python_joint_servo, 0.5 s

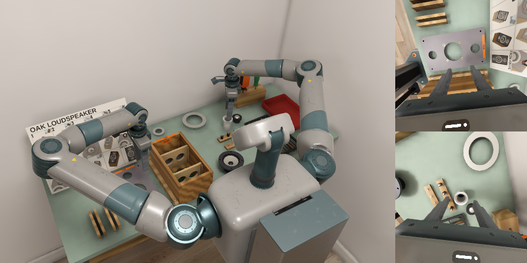R joints 108 39 -119 82 -73 75 -25, 691 -314 908, 0 0 -100, 89 -46 0, 75. L joints 110 42 -108 117 -78 80 -16, 534 201 945, 0 0 -100, 100 6 0, 58. Torso joints 635. Base. Camera -396 460 1990, 64 -36 -68, -47 -88 2
right.servo_j([1.890, 0.687, -2.076, 1.437, -1.277, 1.314, -0.444])
right.gripper.move(0.075)
left.servo_j([1.922, 0.741, -1.881, 2.034, -1.369, 1.394, -0.275])
left.gripper.move(0.058)
torso.move(0.635)
base.move(0.000, 0.000, 0.000)

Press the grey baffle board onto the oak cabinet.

left.servo_j([1.792, 0.814, -1.937, 1.952, -1.513, 1.325, -0.399])
left.gripper.move(0.061)
